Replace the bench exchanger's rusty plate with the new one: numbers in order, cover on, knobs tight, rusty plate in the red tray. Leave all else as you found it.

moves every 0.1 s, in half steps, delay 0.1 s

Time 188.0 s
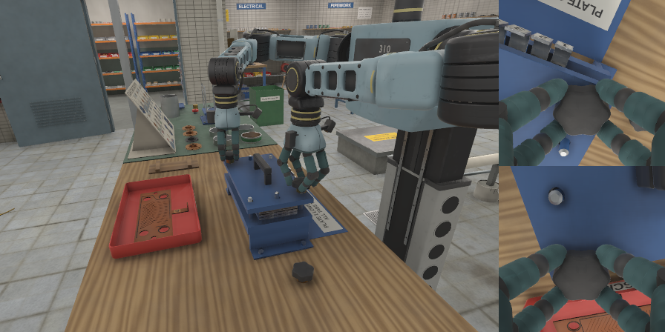C524 R484576438500600500503500400021t519481630i519519630m481518630r481481630e507509510 L526576393499600499559500419020t519518629i519482630m481480630r481520630e561513326

Rt500492500i500508500m500508500r500492500 Lt500507501i500493500m500494500r500507500
Rt500491501i500509501m500509501r500491501 Lt500509501i500491500m500492500r500508500
Rt499493501i500508501m500508501 Li500491501m500492501r500506501
R504498501t499497501i500504501m500504501r500496501 L502498500t500504501i500495501m500496501
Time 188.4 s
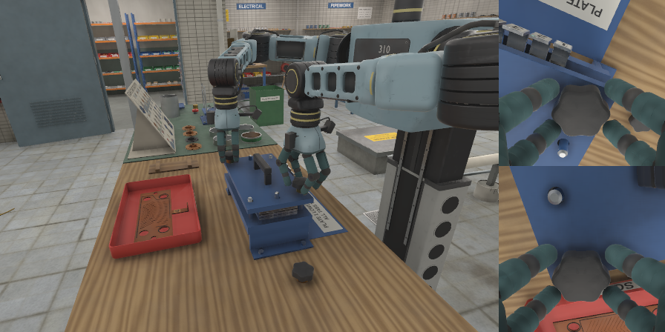C524 R483576438500600501503501400037t519473630i519526630m481526630r481474630e507509510 L526576393500600499559500419035t519526630i519474630m481474630r481526630e561513326

R504498501500474500500r500499500 L502498500500472500500i500499501
R502498500500426500500 L502498500500426500500
R502498500500382500500e500500498 L502498500500382500500e498498500
R502498500500356500500 L502498500500356500500
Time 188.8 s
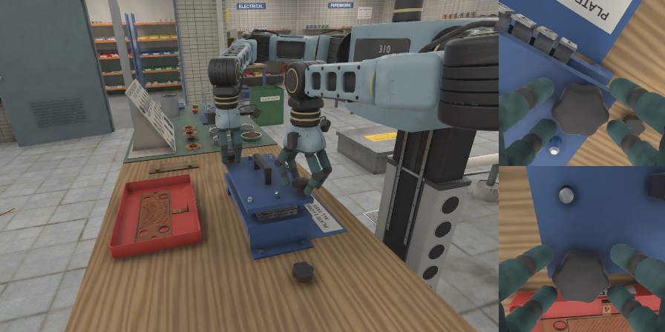C524 R484576438500600501525501403041t518471631i519529631m481529631r481472631e506509510 L526576393500600499575500434041t519528631i519471631m481471631r481529631e561513326

R502498500500346500500 L502498500500346500500
R502498500500342500500 L502498500500342500500
R502498500500340500500 L502498500500342500500e500502500
R502498500500340500500 L502498500500340500500
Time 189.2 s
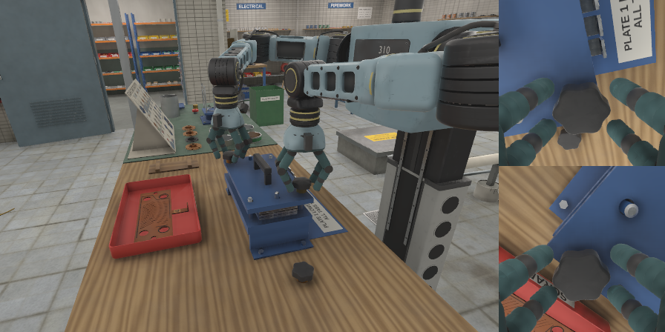C524 R484576438500600500589500455041t518471631i519529631m481529631r481472631e507510510 L526576393501600499599499513040t519528631i519472631m481471631r481529631e561513326

R502500500500340500500 L501498502500340502500
R504500501500340500500 L501500502500340502500e500498500
R504498501500340500500e500502500 L502500500500342500500
R504498501500340500500 L502498500500342500500
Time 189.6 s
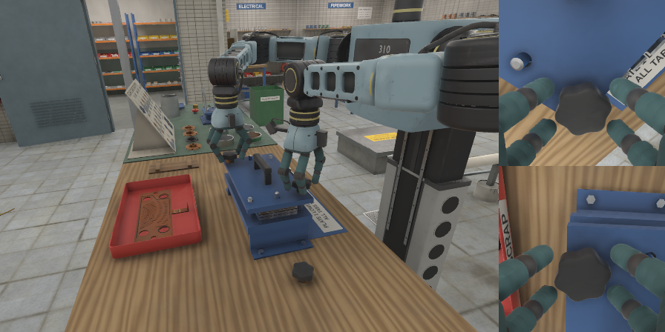C524 R484576438500600500591500541041t518471631i519529631m481529631r481472631e506511510 L526576393501600500552500585040t519528631i519472631m481471631r481529631e561514326

R502498500500340500500 L502498500500340500500
R502498500500340500500 L502498500500340500500
R501498502500340500500 L502498500500340500500
R501498502500340500500 L502498500500342500500e500502502
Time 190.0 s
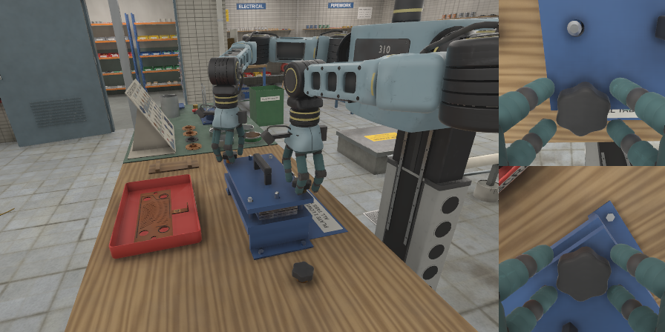C524 R484576438500600500525500597041t518471631i519529631m481529631r481472631e506511510 L526576393501600501467499594040t519528631i519472631m481471631r481529631e561514325

R501498502498340500500 L504498501498342500500
R502498500498340500500 L504498501498340500500
R502498500498340500500e500500498 L504498501500340500500e498498501
R502498500500340500500 L501498502500340500500
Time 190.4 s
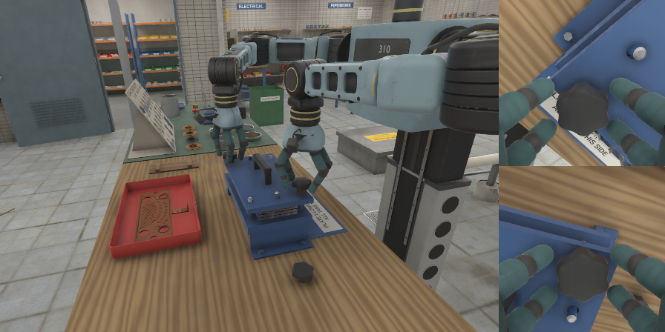C524 R484576438500600500440500580041t518471631i519529631m481529631r481472631e506512510 L526576393500600501406500534040t519528631i519472631m481471631r481529631e562514325

R502498500500340500500 L502498500500340500500
R502498500500340500500 L502498500500340500500
R502498500500340500500 L502500500500342500500
R502498500500340500500 L502500500500342500500e497500503
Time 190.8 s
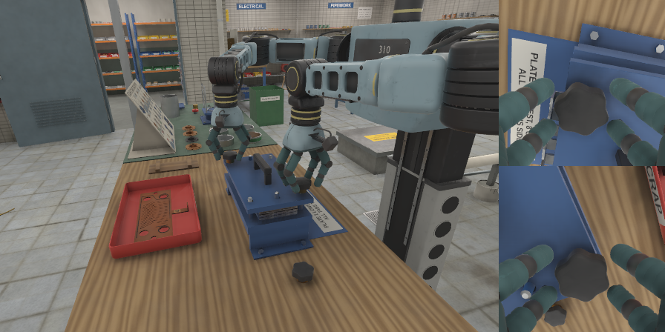C524 R484575438500600500400500504041t518471631i519529631m481529631r481472631e506512510 L526575393499600501414500448040t519528631i519472631m481471631r481529631e562514325

R501498502500340500500 L502498500500342500500
R501498502500340500500 L501498502500340500500
R502498500500368500500t500512500i500488500m500488500r500511500 L501498502500368500500t499488500i500512500m500512500r500488500
R502498500500418500500 L502498500500418500500
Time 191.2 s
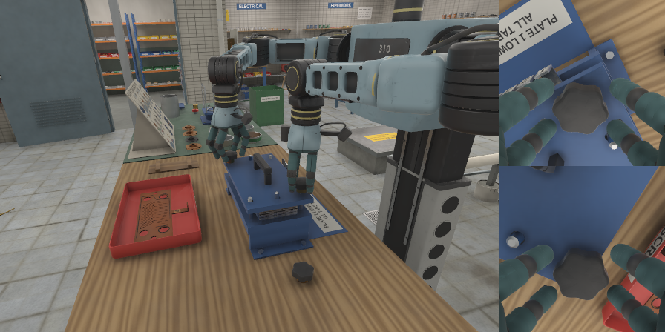C524 R484575438500600500434500425041t518472631i519529631m481528631r481472631e506513510 L526575393499600500485500401040t519528631i519472631m481471631r481528631e562514325

R502500500500466500500t500508500i500491500m500492500r500508500 L502498500500466500500t500492500i500508500m500508500r500492500
R502500500500496500500t500506498i500489497m500490497r500510497 L502500500500496500500t500494497i500511496m500512496r500489496
R502500500500532500500t500515493i500477489m500476489r500524489 L502500500500532500500t500485493i500525488m500526488r500476489
R502500500500578500500t500524488i500465480m500465480r500536480e500494498 L502500500500580500500t500483492i500528486m500529486r500474487e498496501
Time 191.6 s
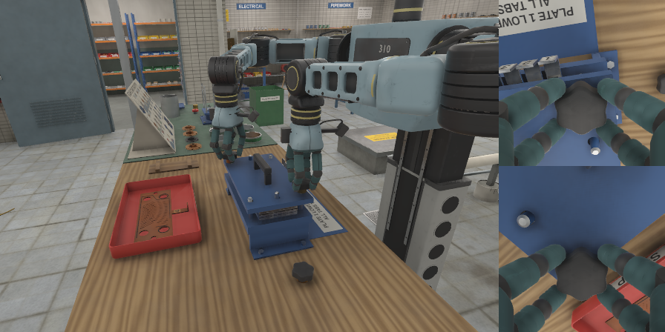C524 R484575438500600500452500412022t518481631i519519631m481520631r481480631e506513510 L526575393499600500507500400022t519519630i519481631m481480631r481519631e561515325

R502498500500618500500t500523488m500465480 L502498500500620500500t500485494i500526488m500526488r500475489
R502498500500642500500i500468481m500467481 L502498500500642500500t500484493i500527487m500527487r500474487
R502496500500652500500t499521490 L502498499500652500500t499482492i500530484m500530484r500471485e500494502
R502496500500656500500 L502498499500654500500t499480491i500533482m500533482r500468482
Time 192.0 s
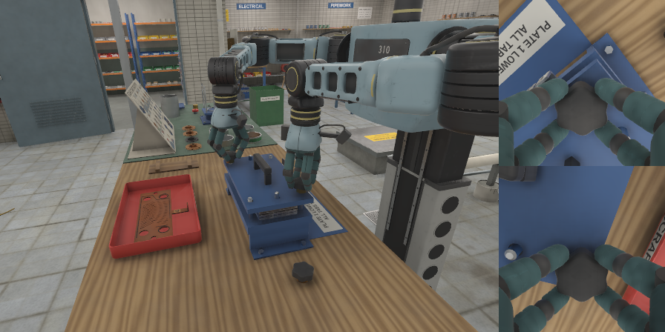C524 R484576438500600500410501457018t519483629i519517630m481518630r481482630e506513510 L526576393500600500447500415019t519517629i519482630m481482630r481518630e562515325

R502496500500656502500 L502498500500656500500t499479490i500535480m500534480r500466480
R502496500500656502500e500496500 L502498500500656500500
R502496500500656500500 L502498500500656502500i500534480
R502496500498656500500 L502498500500656502500
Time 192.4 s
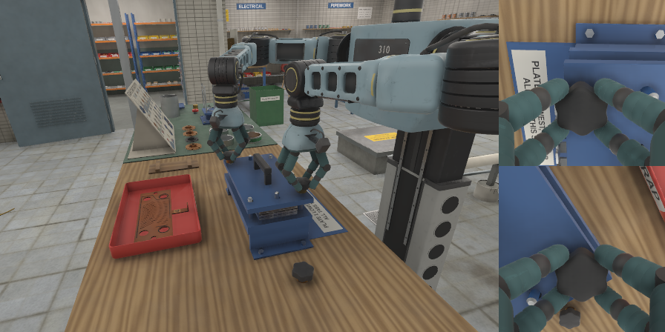C524 R484576438500600500409500541018t519483629i519517630m481518630r481482630e506512510 L526576393500600501401500485018t519516629i519483630m481482630r481518630e562514325

R502496500500656500500e500490498 L502498499500656502500
R504496499500656502500 L502498499500656500500e500496500
R502496499500656500500 L502496499500656500500
R502496499500656500500 L502496499500656500500
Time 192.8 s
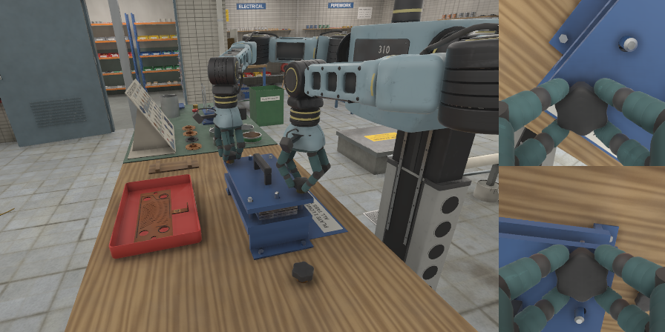C524 R483576438500600500473500596018t519483629i519517630m481518630r481482630e507511510 L526576393500600500425500566018t519517629i519483630m481482630r481518630e562514325

R502496499500658500500 L502498499500656500500
R504496499500658500500 L502498499500658500500
R502496499500656500500 L502498499502658500500e500494500
R502496499500656500500 L502498499502656500500
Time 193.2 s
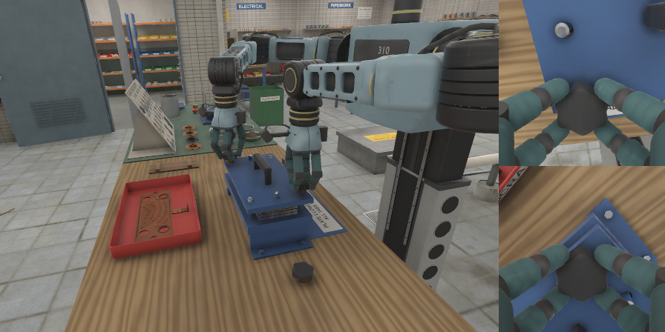C524 R484576438500600500556500583018t519483629i519517630m481518630r481482630e507511510 L526576393501600500502500600018t519517629i519483630m481482630r481518630e561514325

R502496499502656500500 L502496499502656500500
R502496499502656500500 L502496499500656500500
R502496499502656500500e500492498 L502498499500656500500
R502496499500656500500 L502498499500656500500
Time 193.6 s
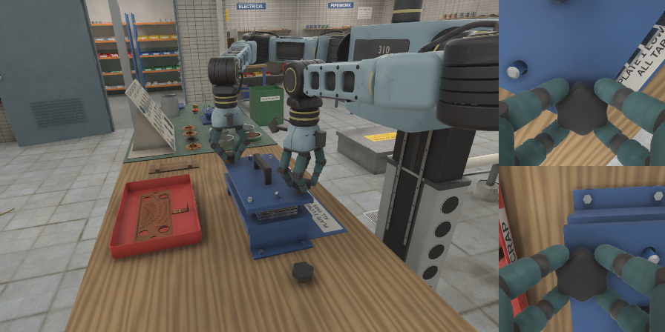C524 R484576438500600500599500511018t519483629i519517630m481518630r481482630e507511510 L526576393501600500578500563018t519517629i519483630m481482630r481518630e561513326

R502496499500656500500 L502498499500656500500
R502496499500656500500 L502498499500656500500e500494498
R502496499502656500500 L502496499500656500500
R502496499502656500500 L502496499500656500500
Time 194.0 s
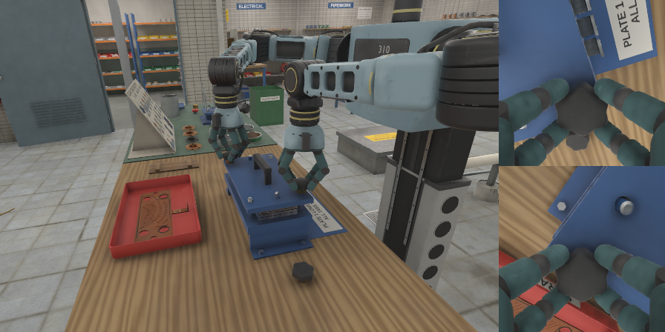C524 R484576438500600500572500431018t519483629i519517630m481518630r481482630e507510510 L526576393500600499598500481018t519517629i519483630m481482630r481518630e561514326

R502496499500636500500t500511496i500482492m500482492r500518492 L502498499500636500500t499489496i500519492m500519492r500481492
R502496499500596500500t500501500i500501500m500501500r500501500 L502496499500596500500t500501500i500501500m500501500r500501500
R502496500500556500500t500498500i500502500m500502500r500498500 L502496499500556500500t500502500i500498500m500498500r500502500
Rt500496500i500504500m500504500r500496500 Lt500504500i500496500m500496500r500504500
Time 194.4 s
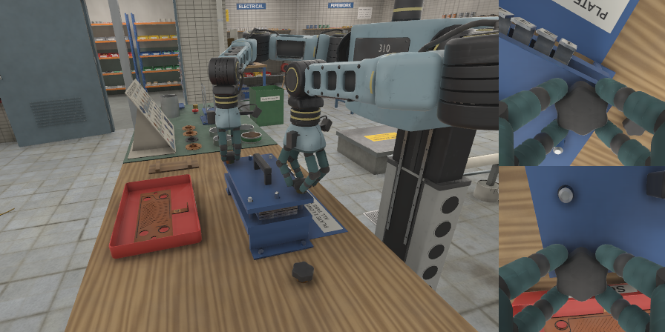C524 R484576438500600500511500401021t519482630i519519630m481519630r481481630e507509510 L526576393500600500564500423021t520518630i519481631m481481631r481520630e561513325

R502498499t500492500i500508500m500507500r500493500 Lt500508500i500492500m500492500r500507500
Rt499491500i500509500m500509500r500491500 Lt499510501i500491500m500491500r500508500
Rt499493501i500508501m500506501 Li500492500m500492500
Ri500504501r500496501 Lt499503501i500496500m500497500
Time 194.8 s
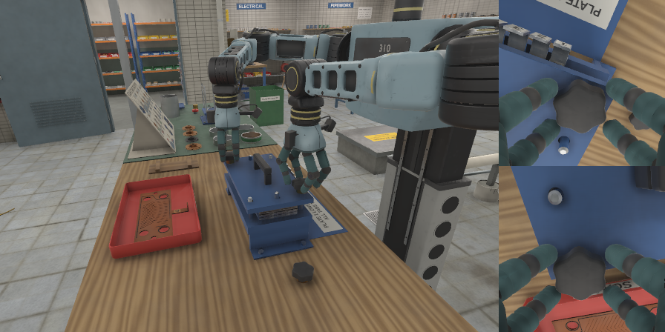C524 R484576437500600500504500400037t519473630i519526630m481527630r481473630e506509510 L526576393500600500558500418038t519527630i519473631m481473631r481526630e561513325

R501500502500492500500t500499501i500501501r500499501 L501500502500492500500i500499500
R501500502500450500500 L501500502500452500500i500501500
R501498502500404500500 L502500500500404500500e497498503
R502498500500366500500 L502500500500366500500
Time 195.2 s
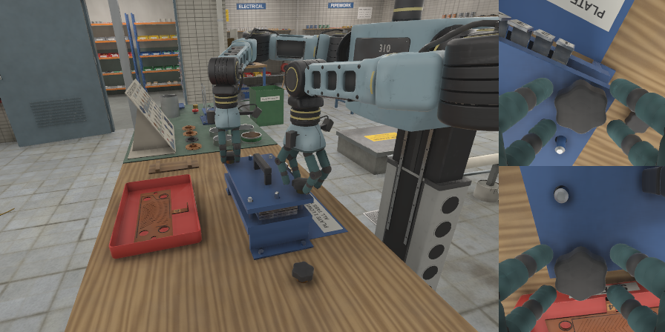C524 R484576438500600500518500402041t519471631i519529631m481528631r481471631e506509510 L526576393500600499568500427041t518528631i519471631m481471631r481529630e561513325

R502498500500350500500 L502498500500348500500
R504500501500344500500e500498498 L502498500500342500500
R504500501500342500500 L502498500500342500500e500500500
R504498501500340500500 L502500500500340500500
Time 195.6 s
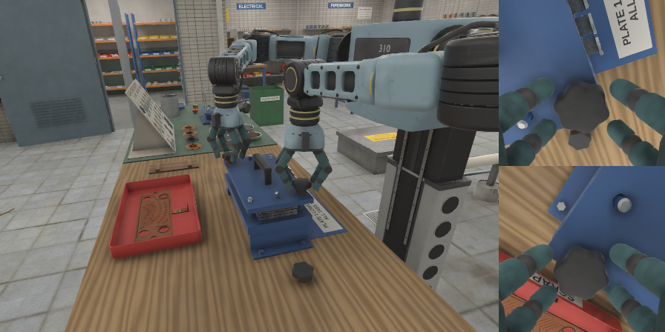C524 R484576438500600500584500446041t519471631i519529631m481528631r481471631e506510510 L526576393500600499600500501041t518528631i519471631m481471631r481529630e561514326

R502498500500340500500 L502498500500340500500
R502498500500340500500 L504500501500340500500
R502498500500340500500 L502498500500340500500e500500502
R502498500500340500500 L502500500500340500500
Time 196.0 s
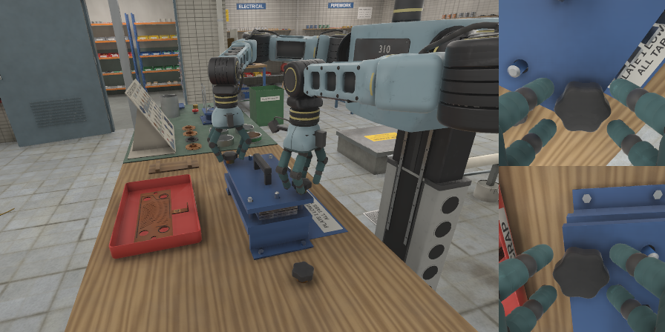C524 R484576438500600500595500531041t519471631i519529631m481528631r481471631e507510510 L526576393501600500562499578041t518528631i519471631m481471631r481529630e561514325

R502500500500340500500 L502498500500340500500
R502500500500340500500e499506496 L504500501500340500500e500498500
R501500502498340500500 L502498500498340500500
R501498502498340500500 L502498500498340500500
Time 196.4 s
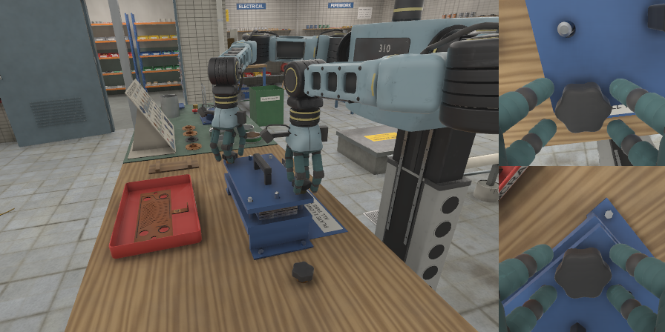C524 R484576438500600501535499594041t519471631i519529631m481528631r481471631e506511510 L526576393501600501478499598041t518528631i519471631m481471631r481529630e562514325

R501498502498340500500 L502498500498340500500
R502498500500340502500 L501500502500340500500
R502500500500340502500 L503500503500340502500e500500500
R502500500500340502500 L504500501500340500500
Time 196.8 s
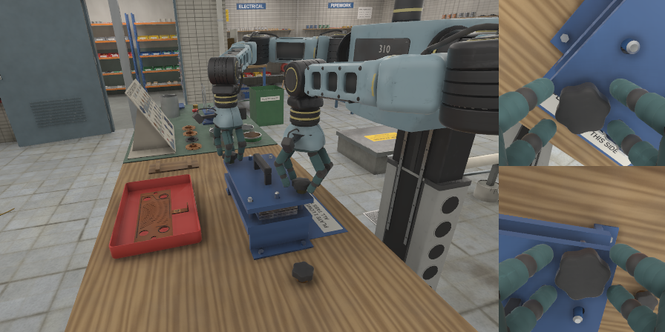C524 R484576438500600500449500586041t519471631i519529631m481528631r481471631e506512510 L526576393500600501410500545041t518528631i519471631m481471631r481529630e562514325

R502498500500340500500 L502498500500340500500
R502498500500340500500e499500496 L502498500500340500500
R502498500500340500500 L502500500500340500500
R504500501500340500500 L502500500500340500500e497498503
